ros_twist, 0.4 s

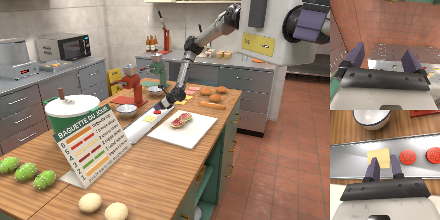R 378 -517 82, 62 -51 -59, -64 -77 0, 30. L 374 503 663, 13 -9 -99, -78 -63 -5, 94. Base. Camera 815 902 732, -30 -86 -41, -94 33 -1

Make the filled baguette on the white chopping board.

right_twist: {linear: {x: 0.032, y: -0.030, z: -0.025}, angular: {x: -0.01, y: -0.02, z: 0.00}}
right_gripper: {position: 0.030}
left_twist: {linear: {x: 0.000, y: 0.000, z: 0.000}, angular: {x: 0.00, y: 0.00, z: 0.00}}
left_gripper: {position: 0.094}
cmd_vel: {linear: {x: 0.000, y: 0.000}, angular: {z: 0.000}}
